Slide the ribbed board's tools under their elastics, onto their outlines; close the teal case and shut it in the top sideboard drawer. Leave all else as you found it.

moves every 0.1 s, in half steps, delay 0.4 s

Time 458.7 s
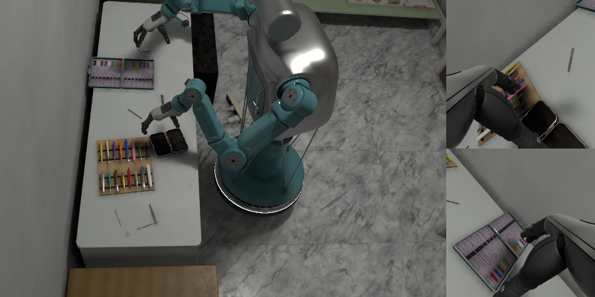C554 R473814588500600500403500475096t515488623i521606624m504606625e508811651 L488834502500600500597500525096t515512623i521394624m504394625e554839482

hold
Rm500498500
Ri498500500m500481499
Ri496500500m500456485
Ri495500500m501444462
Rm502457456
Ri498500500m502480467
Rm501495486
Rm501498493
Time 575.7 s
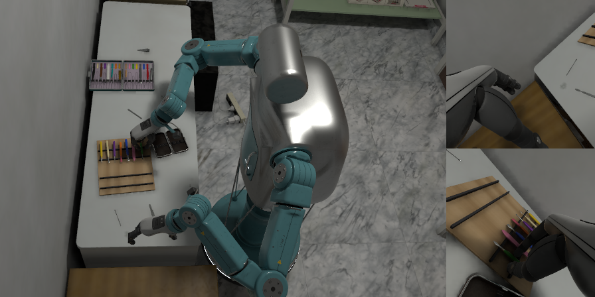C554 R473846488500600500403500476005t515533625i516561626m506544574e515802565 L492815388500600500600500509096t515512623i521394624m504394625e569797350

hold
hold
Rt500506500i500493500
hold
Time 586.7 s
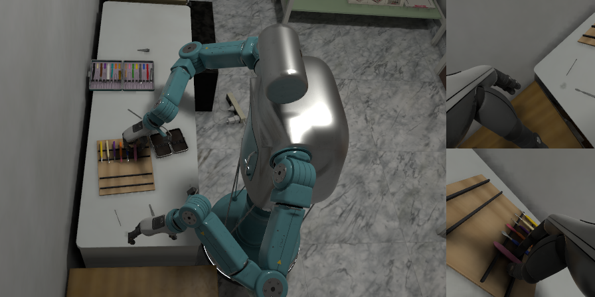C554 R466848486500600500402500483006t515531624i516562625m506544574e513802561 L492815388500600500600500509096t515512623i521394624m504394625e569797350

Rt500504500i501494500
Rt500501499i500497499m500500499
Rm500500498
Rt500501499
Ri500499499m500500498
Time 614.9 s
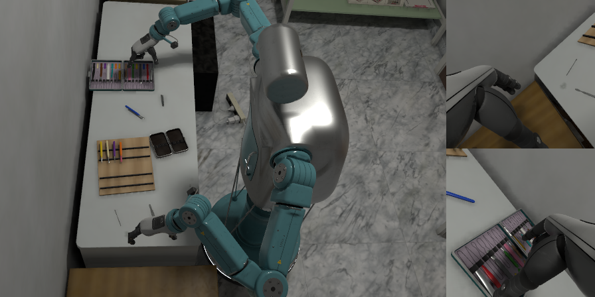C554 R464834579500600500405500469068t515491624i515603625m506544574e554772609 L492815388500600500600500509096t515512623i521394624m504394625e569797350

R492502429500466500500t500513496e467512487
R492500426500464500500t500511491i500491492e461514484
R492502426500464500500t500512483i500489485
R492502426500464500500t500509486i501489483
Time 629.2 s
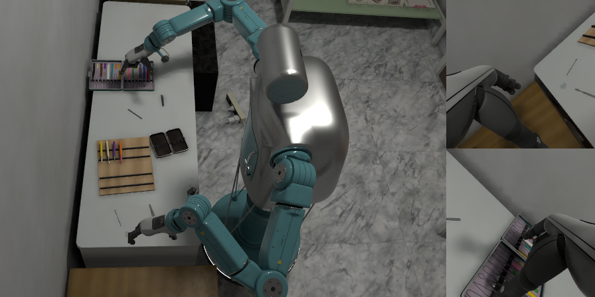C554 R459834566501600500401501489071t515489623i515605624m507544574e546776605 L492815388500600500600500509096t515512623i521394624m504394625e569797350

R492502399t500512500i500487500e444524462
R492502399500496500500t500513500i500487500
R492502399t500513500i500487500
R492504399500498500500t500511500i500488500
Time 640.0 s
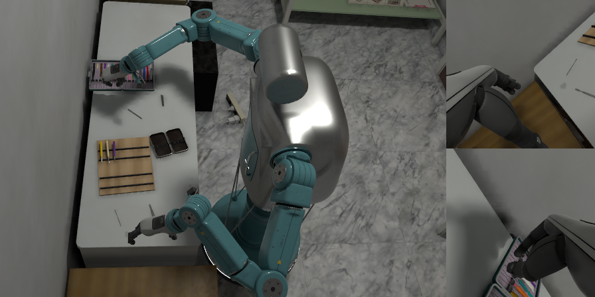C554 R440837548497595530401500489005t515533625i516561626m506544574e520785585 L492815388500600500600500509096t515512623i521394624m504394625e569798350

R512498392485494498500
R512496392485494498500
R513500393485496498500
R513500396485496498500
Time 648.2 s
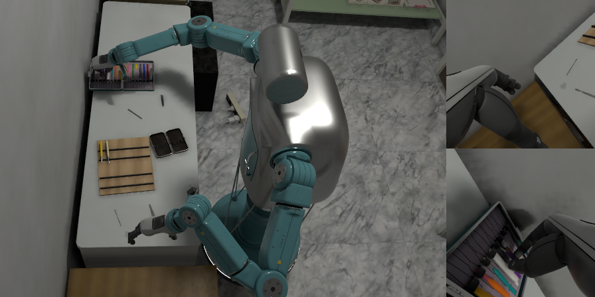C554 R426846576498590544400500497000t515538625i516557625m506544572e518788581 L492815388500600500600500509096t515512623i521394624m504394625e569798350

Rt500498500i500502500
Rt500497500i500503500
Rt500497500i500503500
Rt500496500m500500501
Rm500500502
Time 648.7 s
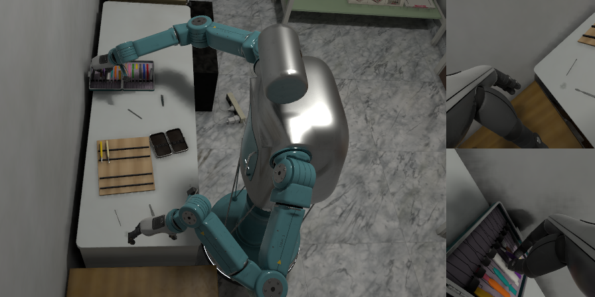C554 R426846576498590544400500497000t515537625i516558625m506544572e518788581 L492815388500600500600500509096t515512623i521394624m504394625e569798350

hold
hold
Rm500500501
hold
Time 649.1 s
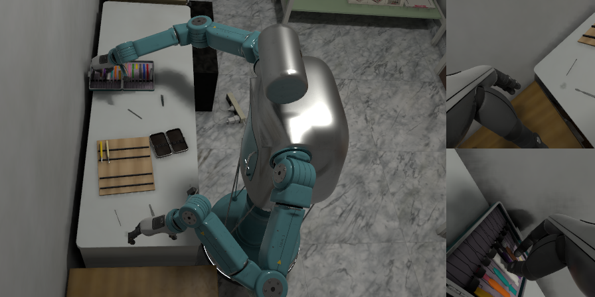C554 R426846576498590544400500497004t515533625i516561625m506544572e518788581 L492815388500600500600500509096t515512623i521394624m504394625e569798350

hold
R502470487t500501500i499499500e497480506
R504442472499500499500
R510450445493498498500i500499500
R513478420487494498500
R516492402485492498500
R517496395485492498500
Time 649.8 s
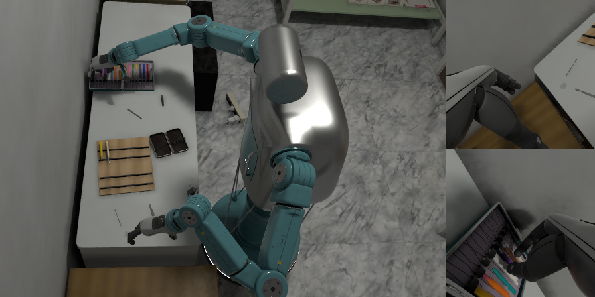C554 R426844575498590544400500497005t515532625i516561625m506544574e517787581 L492815388500600500600500509096t515512623i521394624m504394625e569798350

R519498393483494496500
R518498392483494496500e483504472
R518498392485494498500e480504469
R518498392485492498500e482508465
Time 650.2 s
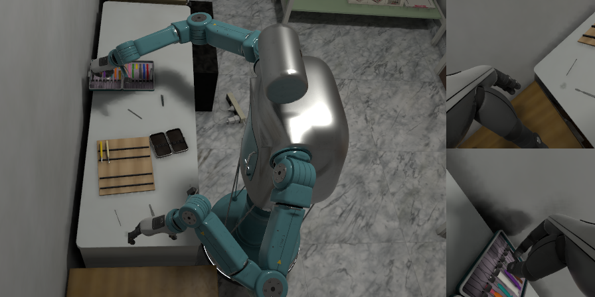C554 R429837559498593537400500494004t515533625i516560625m506544574e516785581 L492815388500600500600500509096t515512623i521394624m504394625e569797350

R518500392485492498500e482512462
R519498393485494498500e482512460
R519500393485494498500e484512455
R518498392482492498500e484512453
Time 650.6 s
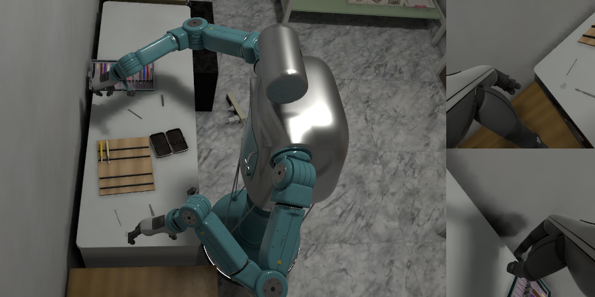C554 R433837535498597525401501489004t515533625i516560625m506544574e513786575 L492815388500600500600500509096t515512623i521394624m504394625e569798350

R518498392482492498500e484512450
R517500395485494498500
R515500410487494498500
R512498430489494499500
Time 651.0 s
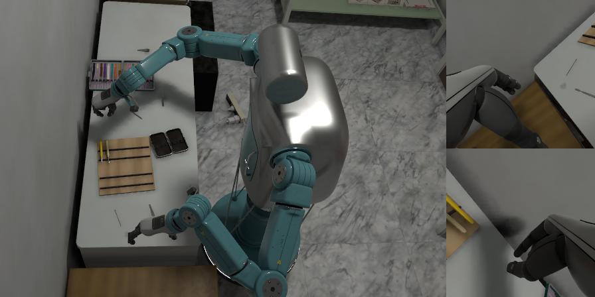C554 R437837511499599514401501483004t515533625i516560625m506544574e509789565 L492815388500600500600500509096t515512623i521394624m504394625e569797350

R507498461
R503500486
hold
hold
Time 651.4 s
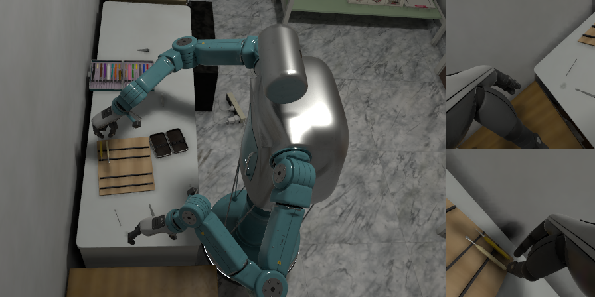C554 R441837489500600503402501478004t515533625i516560625m506544574e506792554 L492815388500600500600500509096t515512623i521394624m504394625e569798350

R501520499489502497500
R503538494479504495500
R504538496480502496500
R503530497485502498500
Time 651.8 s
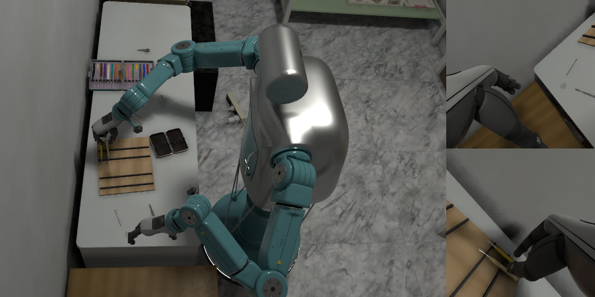C554 R442836483500600500403500477004t515533625i516560625m506544574e505792551 L492815388500600500600500509096t515512623i521394624m504394625e569798350

R504524499490502498500
R503520500
R506512497
R507504496
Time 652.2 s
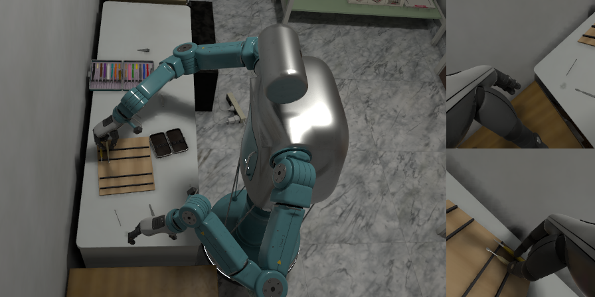C554 R443842482503599489402500478004t515533625i516560625m506544574e508797553 L492815388500600500600500509096t515512623i521394624m504394625e569798350

R507500496
R504500499
R500502500
R494504500
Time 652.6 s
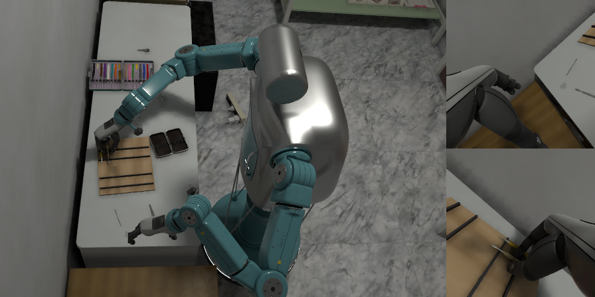C554 R444846482504599485402500479004t515533625i516560625m506544574e509799554 L492815388500600500600500509096t515512623i521394624m504394625e569798350

R494504500
R497504503
R499504501
R499504501
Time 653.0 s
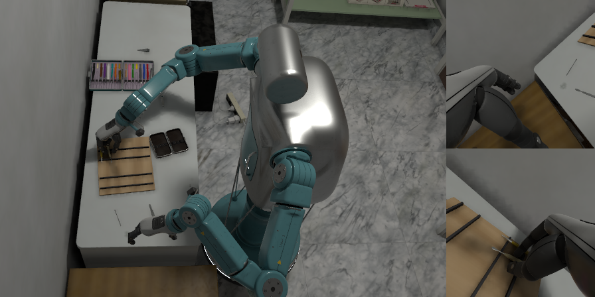C554 R445847481503599485402500479004t515533625i516560625m506544574e509800554 L492815388500600500600500509096t515512623i521394624m504394625e569798350

hold
hold
hold
Rt500506500i500495500
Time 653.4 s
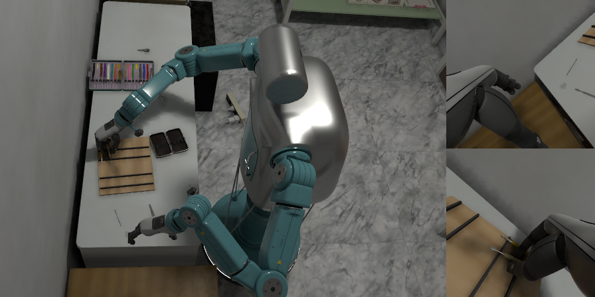C554 R444847481503599485402500479004t515533625i516560625m506544574e509800554 L492815388500600500600500509096t515512623i521394624m504394625e569798350

hold
Rt500507500i500495500
Rt500507500i501494500
Rt500503499i500497499m500500499
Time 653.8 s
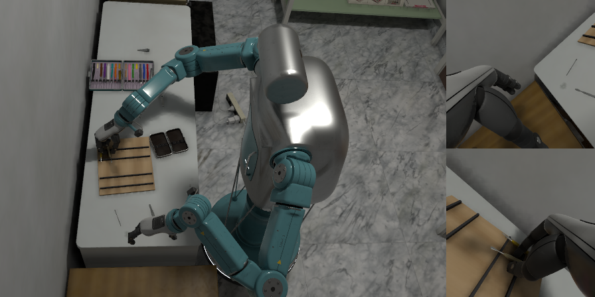C554 R444848481503599485402500479004t515533625i516560625m506544574e509800553 L492815388500600500600500509096t515512623i521394624m504394625e569798350

Ri500497498m500500498
hold
hold
Rm500500499
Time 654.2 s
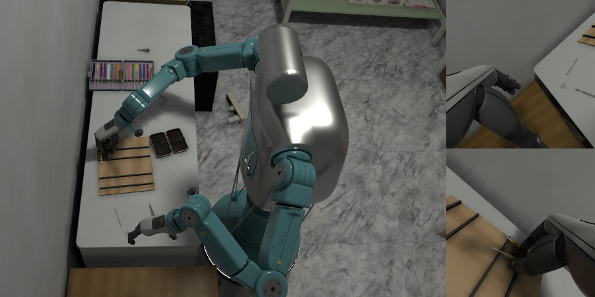C554 R444848481503599485402500479000t515538626i516557626m506544574e509800553 L492815388500600500600500509096t515512623i521394624m504394625e569798350

R500486503e495488507
R498462507e494478514
R493454525503500500500e493476520
R488470549508502500500e499478525
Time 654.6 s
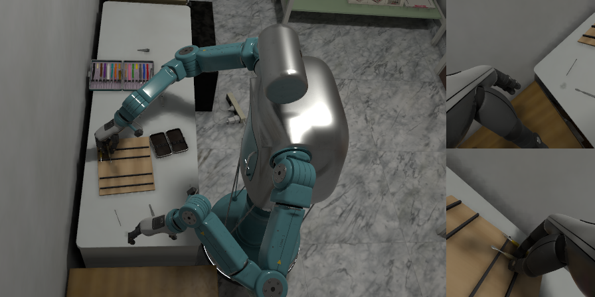C554 R444848481503599485402500479000t515538625i516556625m507544572e509800553 L492815388500600500600500509096t515512623i521394624m504394625e569798350

R480486573514506501500e503480533
R478496591517506501500e507482540
R474500602517506501500e509484543
R473498606518506502500e511482542
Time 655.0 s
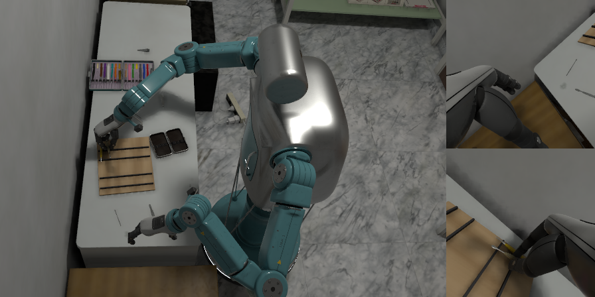C554 R443842484503599486402500479000t515538625i516556625m507544572e508797556 L492815388500600500600500509096t515512623i521394624m504394625e569798350

R473500606518506502500
R473500606518506502500
R471500605518506502500
R473500604520506501500
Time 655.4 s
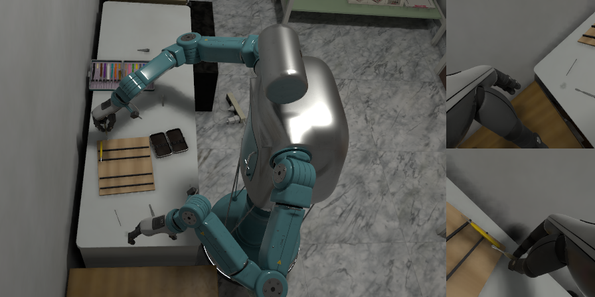C554 R438840503502600497401501483000t515538625i516556625m507544572e510793564 L492815388500600500600500509096t515512623i521394624m504394625e569798350

R474500605520506501500
R473500606518508502500e508482520
R471500605518508502500
R473500606518506502500
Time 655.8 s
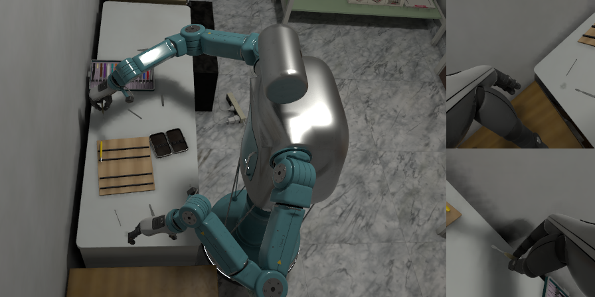C554 R432840526500599510401502488000t515538625i516556625m507544572e512790572 L492815388500600500600500509096t515512623i521394624m504394625e569797350

R473502604518506502500
R473502606520506504500
R476502595518506502500
R480502578515504502500
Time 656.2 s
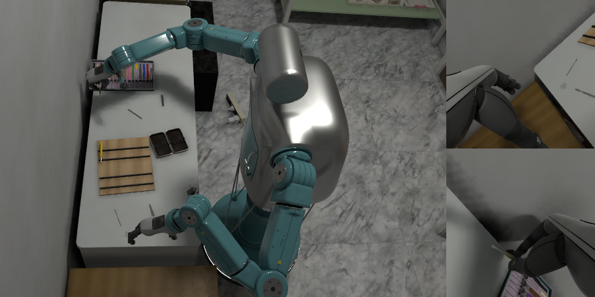C554 R426840550500597524400502494000t515538625i516556625m507544572e513786576 L492815388500600500600500509096t515512623i521394624m504394625e569797350

R485510549511504503500
R492526521
R497534503503500500500
R500530497
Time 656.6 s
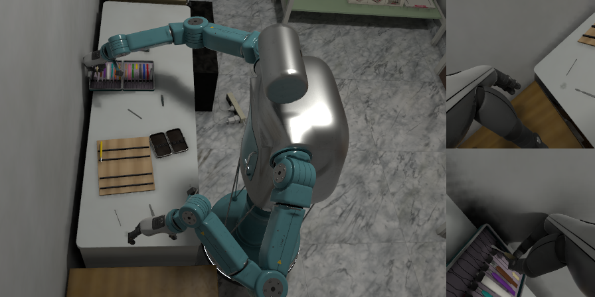C554 R420840573500593537400501498000t515538625i516556625m507544572e513785576 L492815388500600500600500509096t515512623i521394624m504394625e569797350

R500520497
hold
hold
hold
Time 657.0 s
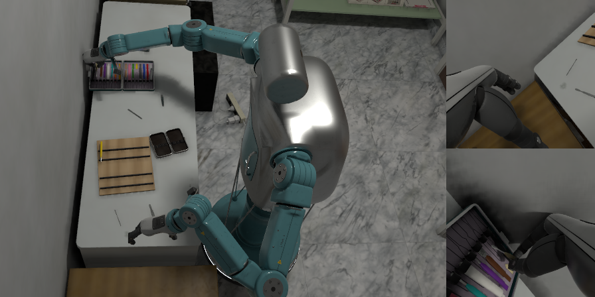C554 R418844580500591541400500500000t515538625i516556625m507544572e512787573 L492815388500600500600500509096t515512623i521394624m504394625e569797350

R500500497499502499500
R500498497
R502498496
R500498492
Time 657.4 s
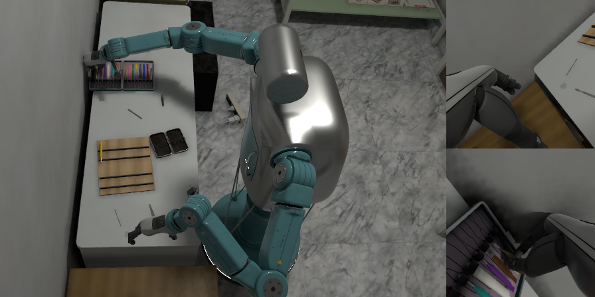C554 R418847579499591542400500500000t515538625i516556625m507544572e512788572 L492815388500600500600500509096t515512623i521394624m504394625e569797350

R501500489
R501502486
R502502487
R502500487
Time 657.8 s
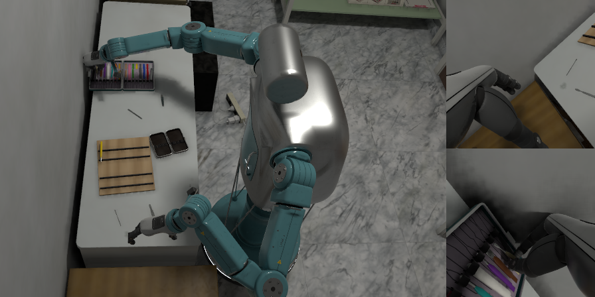C554 R418847579500591541400500500000t515538625i516556625m507544572e512788572 L492815388500600500600500509096t515512623i521394624m504394625e569797350

R502500493
hold
hold
hold
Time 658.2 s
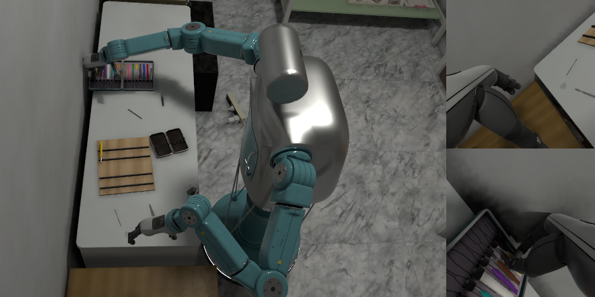C554 R418847576500591541400500500000t515538625i516556625m507544572e512788572 L492815388500600500600500509096t515512623i521394624m504394625e569797350

Rt501501500i500499500
Rt499500500i500499500
Rt500499500i500501500
Rt500498500i500502500
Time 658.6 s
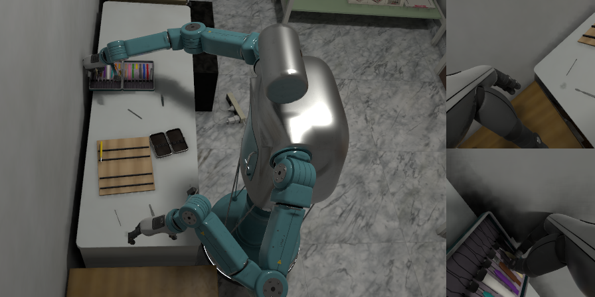C554 R418847575500591541400500500000t515538625i516556625m507544572e512788572 L492815388500600500600500509096t515512623i521394624m504394625e569797350

Rt500497500i500503500
Rt500497500i499503500
Rt500496500i499503500m500500501
Rm500500502
